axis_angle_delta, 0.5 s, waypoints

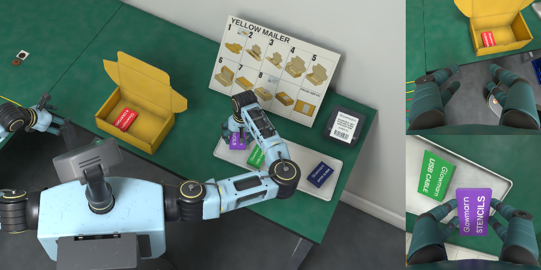R 425 -434 60, 0 0 -100, 8 100 0, 51, tips 18 -33 131, 19 35 131, -19 34 131, -19 -34 131. L 453 170 192, 45 -45 -77, -71 -71 0, 50, tips 19 33 131, 19 -33 131, -19 -33 131, -19 33 131. Base. Camera -527 -164 1692, 51 -8 -86, -8 -100 4

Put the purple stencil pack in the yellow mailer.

right position: -4.9 12.2 6.4; rotation: 0.01 0.00 -1.00 21.5; gripper: 3.6; thumb: 0.0 1.3 -0.3; index: 0.0 -2.2 -0.5; middle: 0.0 -2.0 -0.5; ring: 0.0 2.0 -0.4
left position: 0.0 0.0 0.0; gripper: 5.0; index: 0.0 -0.1 0.0; middle: 0.0 0.0 0.0; ring: 0.0 0.0 0.0
base: 0.0 0.0 0.0
